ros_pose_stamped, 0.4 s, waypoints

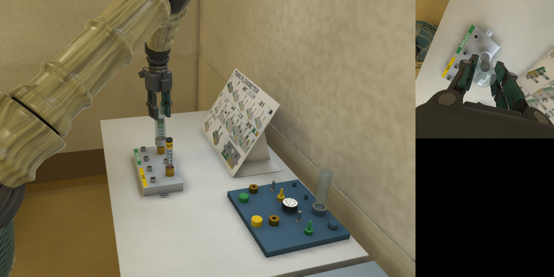R 798 89 199, 0 0 -100, 97 -24 0, 36. Base. Camera -102 -822 743, 71 54 -45, 62 -78 3
pose: {position: {x: 0.7975, y: 0.0892, z: 0.1992}, orientation: {x: 0.786, y: 0.618, z: 0.000, w: 0.001}}
gripper: {position: 0.0360}
base: {forward: 0.0000, left: 0.0000, turn_left: 0.000}

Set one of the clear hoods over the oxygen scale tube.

pose: {position: {x: 0.7978, y: 0.0888, z: 0.1917}, orientation: {x: 0.788, y: 0.616, z: -0.001, w: 0.003}}
gripper: {position: 0.0308}
base: {forward: 0.0004, left: 0.0000, turn_left: 0.000}
